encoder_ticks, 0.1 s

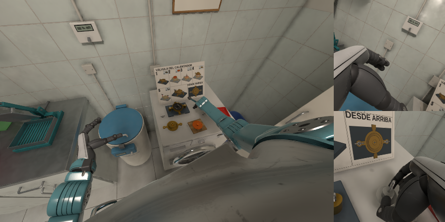R joints 20 27 -9 55 -6 -44 87, 509 -499 50, 33 11 -94, 34 -94 1, 8, tips 18 30 107, 18 62 108, 7 45 63. L joints -17 14 -23 136 -13 -36 90, 388 79 334, 54 -77 -33, -84 -54 -12, 96, tips 15 12 123, 21 -106 124, 4 -106 125. Torso joints 524. Base. Camera 86 -33 725, 56 -27 -78, -44 -90 0
2273,2356,1944,2675,1982,1549,3044,8,18,30,107,18,62,108,7,45,63,1850,2210,1787,3599,1901,1635,3073,96,15,12,123,21,-106,124,4,-106,125,524,0,0,2048

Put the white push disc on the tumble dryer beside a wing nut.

2295,2343,1944,2597,1955,1600,3062,0,18,34,104,19,55,105,7,45,63,1850,2209,1787,3598,1900,1635,3073,96,15,12,123,21,-106,124,4,-106,125,524,0,0,2048
